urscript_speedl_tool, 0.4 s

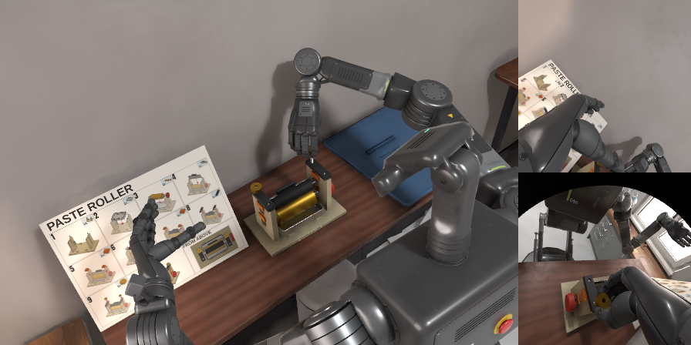R 48 814 919, 1 100 0, -20 0 -98, 22, tips 15 28 124, 21 66 125, 4 64 125, -13 60 122, -27 62 109. L -235 642 568, 52 -7 85, 86 3 -52, 96, tips 15 12 123, 21 -106 124, 4 -106 125, -13 -107 122, -28 -104 102. Base. Camera 1002, -8 69 72, 99 11 0

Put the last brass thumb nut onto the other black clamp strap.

speedl(in_tool([-0.003, 0.006, 0.009, 0.00, 0.01, -0.04]), a=5) # right
rq_move(236) # right
set_thumb([0.000, 0.000, 0.000]) # right
set_index([0.000, 0.000, 0.000]) # right
set_middle([0.000, 0.000, 0.000]) # right
set_ring([0.000, 0.000, 0.000]) # right
set_little([0.000, 0.000, 0.000]) # right
speedl(in_tool([0.001, 0.001, 0.001, 0.00, 0.00, 0.00]), a=5) # left
rq_move(0) # left
set_thumb([0.000, 0.000, 0.000]) # left
set_index([0.000, 0.000, 0.000]) # left
set_middle([0.000, 0.000, 0.000]) # left
set_ring([0.000, 0.000, 0.000]) # left
set_little([0.000, 0.000, 0.000]) # left
set_base([0.000, 0.000, 0.000])
